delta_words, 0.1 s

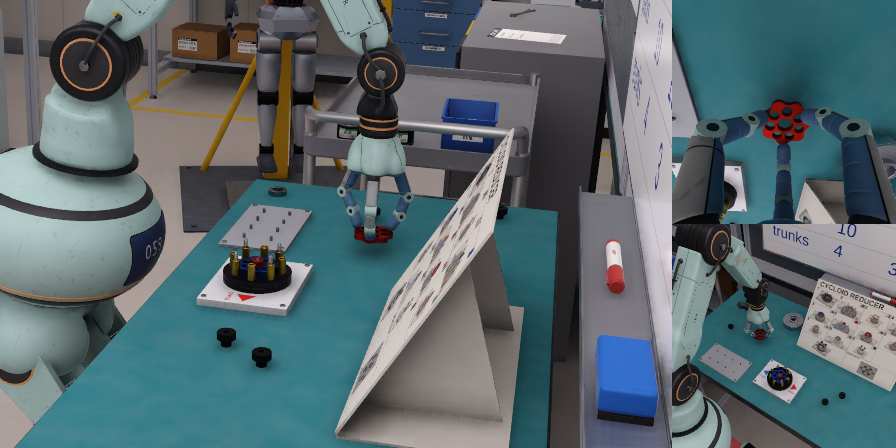R 87 609 1667, 0 100 0, 80 0 -60, 45, tips 0 -29 146, 27 15 146, -28 16 146. Base. Camera 656, 2 34 94, 100 -5 0

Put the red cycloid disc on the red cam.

R left 41 up 23 near 42 ccw 5 close 15t500511496i485492494m516491494 B500500500
